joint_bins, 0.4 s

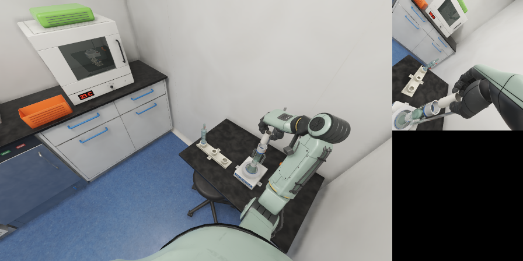R joints 22 35 115 44 -110 -50, 652 -77 383, 35 -3 -94, 58 80 19, 21, tips 20 35 149, 31 75 150, 9 76 150, -13 50 72. Torso joints 642. Base. Camera 104 30 883, 64 27 -72, 39 -92 0

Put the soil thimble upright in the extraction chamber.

130 127 127 129 129 126 40 128 127 128 128 129 129 128 128 129 128 127 130 128 128 128 128
